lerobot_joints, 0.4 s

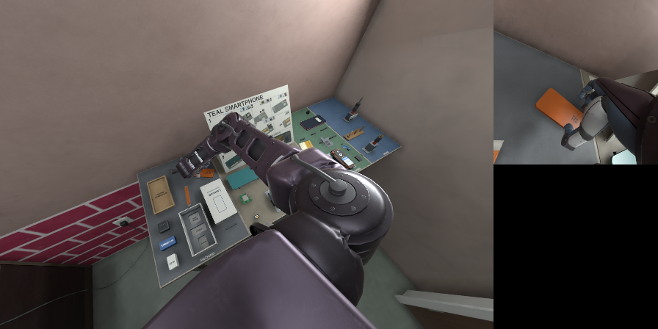R joints 69 20 -124 65 44 -61 127, 554 -179 27, 0 0 -100, 67 -74 0, 34, tips 13 7 93, 13 71 93, 6 37 62, -8 34 55, -18 33 50. Torso joints 802. Base. Camera 102 -51 708, 40 -38 -84, -69 -72 0
{"j1.pos": 69.3, "j2.pos": 19.7, "j3.pos": -123.9, "j4.pos": 64.9, "j5.pos": 44.1, "j6.pos": -60.9, "j7.pos": 127.2, "grip.pos": 42, "thumb_x.pos": 12.5, "thumb_y.pos": 7.4, "thumb_z.pos": 92.8, "index_x.pos": 12.8, "index_y.pos": 71.0, "index_z.pos": 93.2, "middle_x.pos": 5.6, "middle_y.pos": 36.9, "middle_z.pos": 61.8, "ring_x.pos": -8.0, "ring_y.pos": 33.7, "ring_z.pos": 55.0, "little_x.pos": -17.8, "little_y.pos": 32.6, "little_z.pos": 50.0, "t1.pos": 801.9, "forward.pos": 0.0, "left.pos": 0.0, "turn_left.pos": 0.0}

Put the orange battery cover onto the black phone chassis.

{"j1.pos": 65.7, "j2.pos": 17.1, "j3.pos": -123.3, "j4.pos": 57.9, "j5.pos": 44.4, "j6.pos": -58.6, "j7.pos": 125.5, "grip.pos": 42, "thumb_x.pos": 12.5, "thumb_y.pos": 7.2, "thumb_z.pos": 92.8, "index_x.pos": 12.8, "index_y.pos": 71.2, "index_z.pos": 93.3, "middle_x.pos": 5.6, "middle_y.pos": 36.9, "middle_z.pos": 61.9, "ring_x.pos": -8.0, "ring_y.pos": 33.6, "ring_z.pos": 55.0, "little_x.pos": -17.2, "little_y.pos": 32.3, "little_z.pos": 49.5, "t1.pos": 801.9, "forward.pos": 0.0, "left.pos": -0.1, "turn_left.pos": 0.0}
